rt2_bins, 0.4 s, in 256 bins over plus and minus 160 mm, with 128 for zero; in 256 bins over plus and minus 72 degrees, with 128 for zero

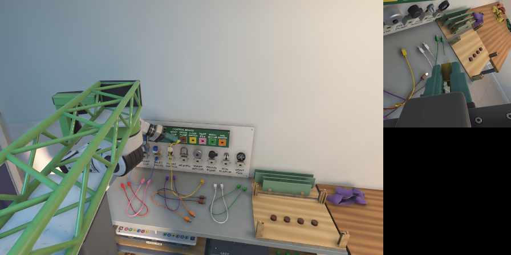R 719 -164 350, 13 -85 -50, -49 -50 72, 15. Base. Camera -387 -212 930, 91 -4 -42, -4 -100 0

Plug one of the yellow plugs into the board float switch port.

0 107 154 202 99 148 125 255 128 128 128
